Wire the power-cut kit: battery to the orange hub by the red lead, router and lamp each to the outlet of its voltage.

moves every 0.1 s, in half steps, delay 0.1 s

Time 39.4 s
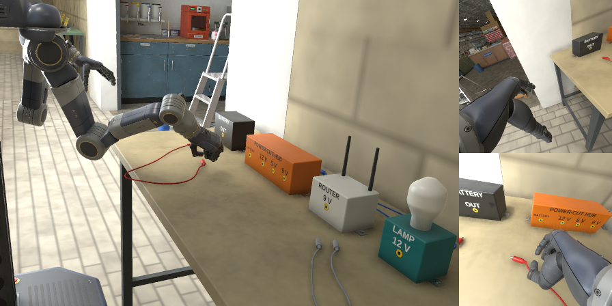C519 R488616579493589545599500516006t517532607i518562608m507544574r490540566l479539560e403606573 L371587701534592481416521451096t515512623i521394624m504394625r487393622l472396602e317610662

hold
hold
R498500499
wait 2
R497504510500498500500
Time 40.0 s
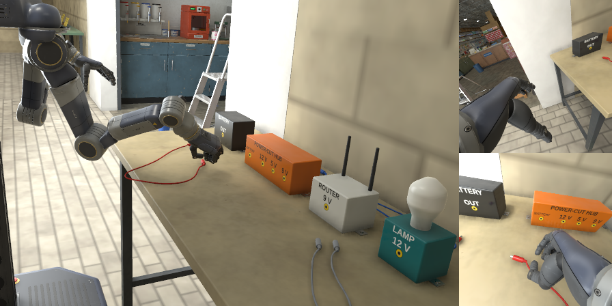C519 R488617579493589545599500516006t517532607i518562608m507544574r490540566l479539560e402606573 L371587701534592481416521451096t515512623i521394624m504394625r487393622l472396602e317610662

R496512519
R496524523500496500500
R496532523501494498500
R496532514
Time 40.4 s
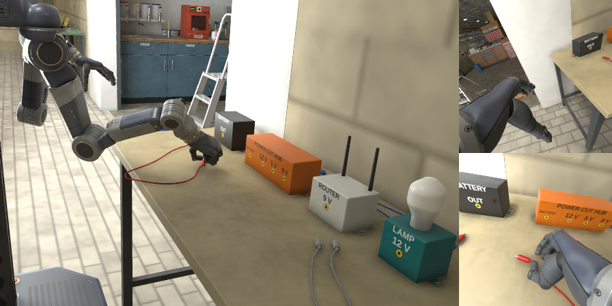C519 R487621584491589545598500518006t517532607i518562608m507544574r490540566l479539560e400607573 L371587701534592481416521451096t515512623i521394624m504394625r487393622l472396602e317610662

R498528503500498500500
R497520501
R500512500
R500506500
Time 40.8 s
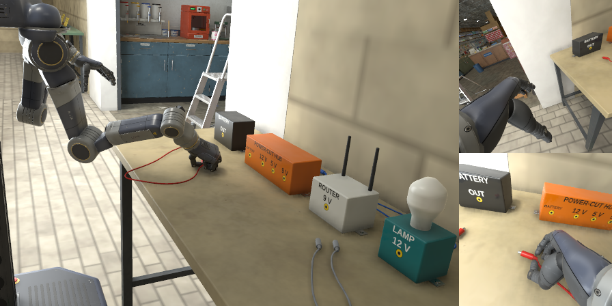C519 R487626585491589545598500520005t518532606i518562608m507544574r490540566l479539560e397608572 L371587701534592481416521451096t515512623i521394624m504394625r487393622l472396602e317610662

hold
Rt500503500i501496500
Rt500504500i501495500
R498506499
Rt499503500i500495500
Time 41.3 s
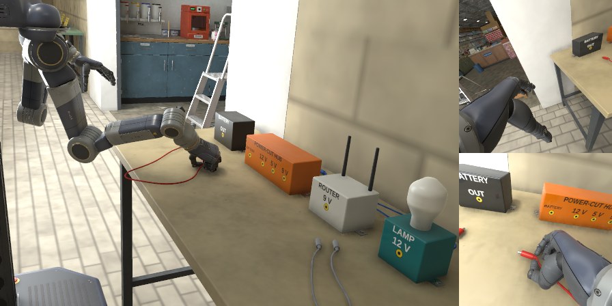C519 R487626585491589545598500520002t518534606i519558608m507544574r490540566l479539560e397608572 L371587701534592481416521451096t515512623i521394624m504394625r487393622l472396602e317610662

hold
Rt499500500i499501500
Ri500498499
Rt500503498i501496498m500500497r500500497l500500497
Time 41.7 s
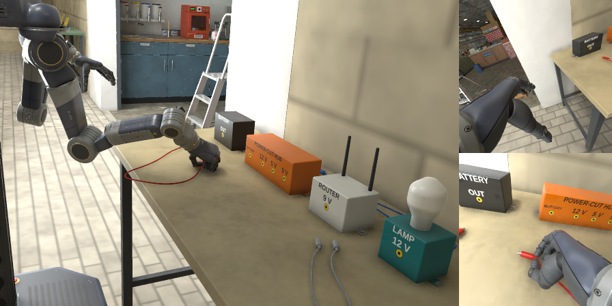C519 R487626585491589545598499520000t518535606i519556608m507544574r490540566l479539560e397608572 L371587701534592481416521451096t515512623i521394624m504394625r487393622l472396602e317610662

Rl501500497
R498500499m500500497r500500497
R498494499m500500497r500500497l501501498
R498478499
